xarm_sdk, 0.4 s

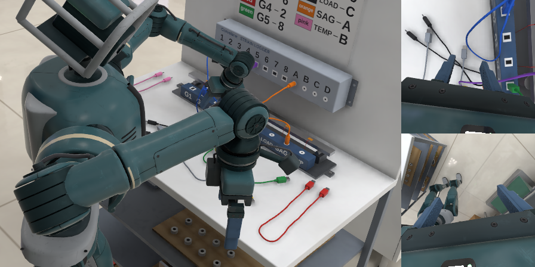R 311 -366 412, 0 0 -100, 0 -100 0, 110. L 367 497 104, -34 33 -88, 90 40 -19, 50. Base. Camera 171 -1109 1090, 9 82 -56, 100 -5 8
right.set_servo_cartesian([311.4, -365.7, 411.9, 180.0, 0.0, 0.1])
right.set_gripper_position(850)
left.set_servo_cartesian([366.8, 496.8, 103.7, -167.7, -25.4, 108.7])
left.set_gripper_position(385)
base.move(0.0, 0.0, 0.0)

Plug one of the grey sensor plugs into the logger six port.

right.set_servo_cartesian([311.6, -365.9, 411.7, 180.0, 0.0, 0.1])
left.set_servo_cartesian([347.7, 494.3, 56.0, -180.6, -29.0, 129.8])
